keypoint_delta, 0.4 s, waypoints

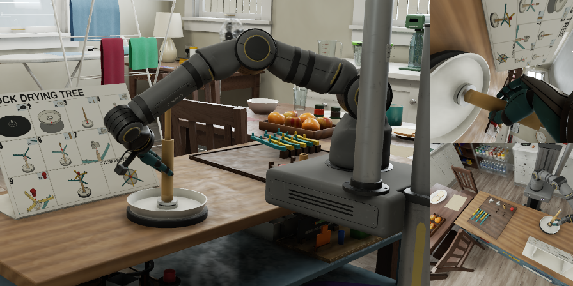R -106 387 1471, 68 67 31, -41 0 91, 29, tips 12 19 105, 17 60 106, 2 59 106. Base. Camera 495, 0 21 98, 100 -2 0

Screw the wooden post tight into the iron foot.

R561498449419502629345501570t501495500i500505500m500507499 B500500500
